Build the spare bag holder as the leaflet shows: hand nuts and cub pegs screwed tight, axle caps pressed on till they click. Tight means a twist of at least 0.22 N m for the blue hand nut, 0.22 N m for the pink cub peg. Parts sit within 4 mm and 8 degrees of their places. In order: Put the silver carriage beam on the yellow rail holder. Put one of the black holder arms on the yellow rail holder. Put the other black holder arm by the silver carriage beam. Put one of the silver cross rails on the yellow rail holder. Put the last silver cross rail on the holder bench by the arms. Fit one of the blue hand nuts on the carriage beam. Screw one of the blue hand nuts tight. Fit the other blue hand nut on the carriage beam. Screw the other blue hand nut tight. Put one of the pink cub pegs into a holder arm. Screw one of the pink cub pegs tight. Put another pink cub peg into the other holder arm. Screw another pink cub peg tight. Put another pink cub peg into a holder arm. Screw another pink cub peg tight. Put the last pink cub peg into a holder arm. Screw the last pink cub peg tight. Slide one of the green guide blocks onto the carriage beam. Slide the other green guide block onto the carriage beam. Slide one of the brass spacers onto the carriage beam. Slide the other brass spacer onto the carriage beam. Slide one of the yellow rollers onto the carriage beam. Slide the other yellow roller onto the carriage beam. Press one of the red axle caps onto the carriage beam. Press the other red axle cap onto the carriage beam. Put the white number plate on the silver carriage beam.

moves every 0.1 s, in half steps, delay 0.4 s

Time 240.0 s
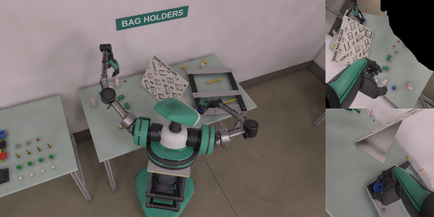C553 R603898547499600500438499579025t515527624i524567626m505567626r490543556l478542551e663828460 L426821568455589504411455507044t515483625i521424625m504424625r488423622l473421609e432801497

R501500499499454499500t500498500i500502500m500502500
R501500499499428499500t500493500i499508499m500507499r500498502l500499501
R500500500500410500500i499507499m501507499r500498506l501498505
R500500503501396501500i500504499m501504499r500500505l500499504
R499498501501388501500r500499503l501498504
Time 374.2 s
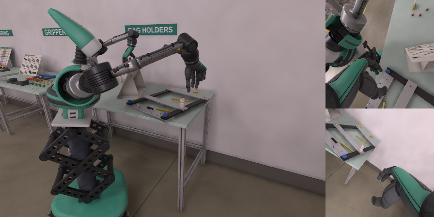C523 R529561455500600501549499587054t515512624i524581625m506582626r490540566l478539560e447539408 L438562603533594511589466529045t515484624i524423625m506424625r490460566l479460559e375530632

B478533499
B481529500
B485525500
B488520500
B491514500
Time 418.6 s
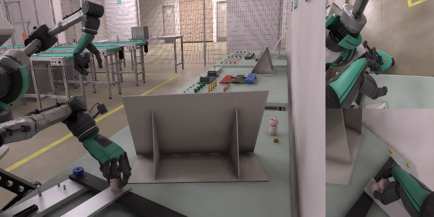C517 R459598425500600500590500455023t516529624i524567625m506567625r490543556l478542551e417538353 L424538534534594505593466514045t515484624i524423625m506424625r490460566l479460559e366506575

R500500500500446500500t500492500i500507500m500507500r500498502l500499502
R500500498500418500500t499492500m500508500r500499504l500499503
R498500498500400500500m500504500r500497505l501497504
R498498498500392500500t499497500r500499506l501499505e424492444
R498498498502392500500
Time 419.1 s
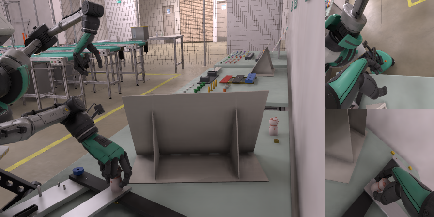C517 R458598426500600500595500470030t516525624i524570626m506571625r490543556l478542551e413537349 L424538534534594505593466514045t515484624i524423625m506424625r490460566l479460559e366507575

R502498498502400500500r500501503l500500503
R502498498502408500500r500500502
R502498500502412500500r500500502l500500502
R502498500504414500500
R502500500502410500500
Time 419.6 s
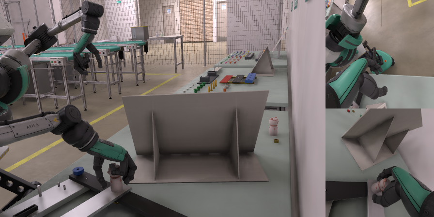C517 R458598425499600499589501546043t515518624i524576626m506576625r490540563l479539557e399537338 L424538534534594505593466514045t515484624i524423625m506424625r490460566l479460559e366507575

R502498498502402500500
R502498500502394500500e559504542
R502498500502390502500
R502498502500390502500
R500500502500390502500e572506571
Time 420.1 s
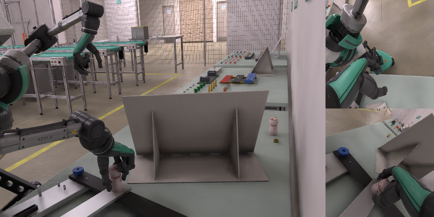C517 R458598425500600499530501595044t515518624i524576626m506576625r490541566l479539560e400537339 L424538534534594505593466514045t515484624i524423625m506424625r490460566l479460559e366507575

R500500502498390500500
R500500500498390500500
R500498500498402500500e549496573
R500500500498434502500
R500500498496464500500
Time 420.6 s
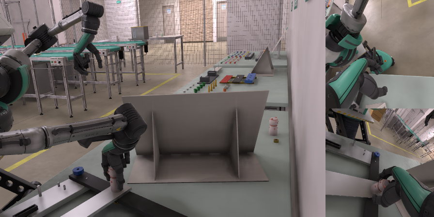C517 R459598425500600501440500580044t515518624i524576626m506576625r490541566l479539560e416539352 L424538534534594505593466514045t515484624i524423625m506424625r490460566l479460559e366506575

hold
hold
hold
hold
Rt500505500i500495500m500496500
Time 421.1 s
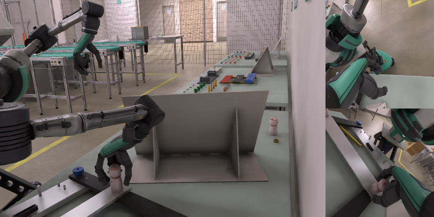C517 R459598425500600501403500523044t515518624i524576626m506576625r490541566l479539560e426539366 L424538534534594505593466514045t515484624i524423625m506424625r490460566l479460559e366507575

Rt500510500i500489500m500490500
Rt500503500i500498500m500499500
Rt501514497i499494498m500494498r500500499l500500499
Rt500502500i500495500m500496500r500499500l501500500
Rt500498500i500496500m500496500
Rt500501500i500501500m500501500
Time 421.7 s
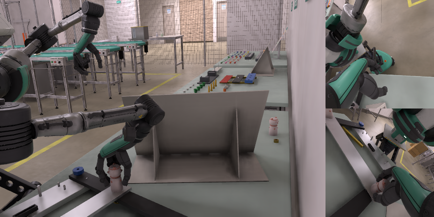C517 R459598425500600500402500522030t515524624i524569626m506570625r490541566l479539560e426539367 L424538534534594505593466514045t515484624i524423625m506424625r490460566l479460559e366507575

Rt501518495i499495498m500495498r500501498l500500499
Rt502528491i498489496m500489495r500500497l500500497
Rt503528490i498488496m500488495
R498498502500508500500t504529489i498486496m499487495r500500497l500500497
R498498502500528500500r500500497
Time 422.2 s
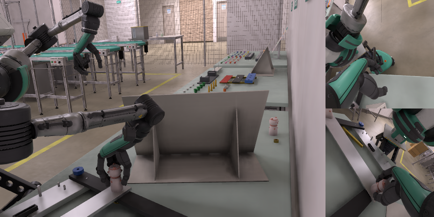C517 R459598425500600500402501522027t515525624i524567625m506568625r491540566l479539559e426539367 L424538534534594505593466514045t515484624i524423625m506424625r490460566l479460559e366507575

R498498500502554500500t504531487i498485495m499485494l501501498
R498500500502584500500t503531488m500487495r499500497l501501498e461498441
R498500500500602500500t503528489i498487496m500488495l500501498
R496500500500610500500t503526490i498488496r500501497l500500498
R498500500502610498500t503524492i499489497m500489496r500501498l500500498
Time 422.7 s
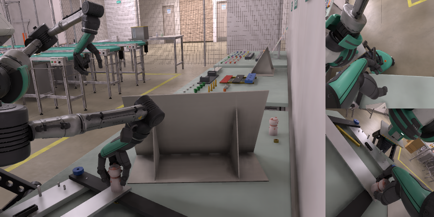C517 R459598425500600499408500540023t515528624i523566625m505566624r491540561l479540555e424539363 L424538534534594505593466514045t515484624i524423625m506424625r490460566l479460559e366507575

R498500500502612498500t503523492i499490497m500490496l500501498e426490430
R498500500500610500500t503522493m500491497r500501499
R498500502502604500500t502521493i498491497r500501499
R498500502502598498500t502520494r500501499
R498498502500592498500r499502499
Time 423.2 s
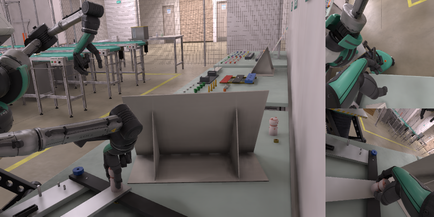C517 R459598425500600500468500595023t515528624i524566625m506566624r490541557l479541552e412539348 L424538534534594505593466514045t515484624i524423625m506424625r490460566l479460559e366506575

R498500502500588500500t503521493
R498500500500586500500
R498500500500590500500t504522492i499490497m500489495
R498500500500594498500t504523492i499489497m500488495
R500498502498600498500t504524492i498487497m500487495
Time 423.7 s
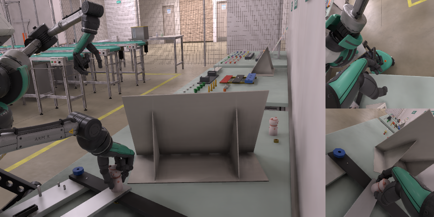C517 R458598425499600500552500586023t514528624i523566625m506567625r490543556l478542551e398537338 L424538534534594505593466514045t515484624i524423625m506424625r490460566l479460559e366507575

R500498502498606500500t504525491i498487496e569494545
R500498502498610500500t504524491
R500498500498606500500t504523492
R500498500498578500500
R500498500498544500500t503522492i498488496m500488495
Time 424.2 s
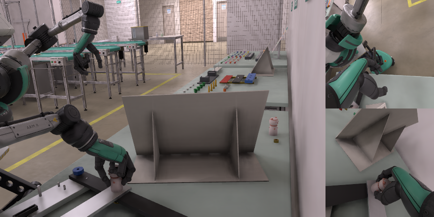C517 R458599425499600501598500521023t515529623i524567625m506567625r490543556l478542551e401538339 L424538534534594505593466514045t515484624i524423625m506424625r490460566l479460559e366507575

R498498500498518500500
Rt502521493i498489497
hold
hold
R498498500500498500500t501511497i499494498m500494498
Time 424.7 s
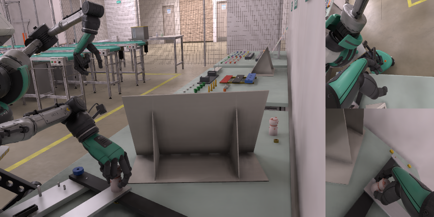C517 R459599425500600501590500456023t515529624i524566625m506567624r490543556l478542551e416538353 L424538534534594505593466514045t515484624i524423625m506424625r490460566l479460559e366507575

R498498500500496500500t500499500i500499500m500499500
R498498500500496500500i500501500m500501500
R498498500500494500500t500499500i500501500m500502500e497492496
R500500500500476500500t500498500i500502500m500502500e484490482
R500500500500454500500t500497500i500502500m500502500
R498500498500426500500t500491500i500508500m500508500r500498504l500499501
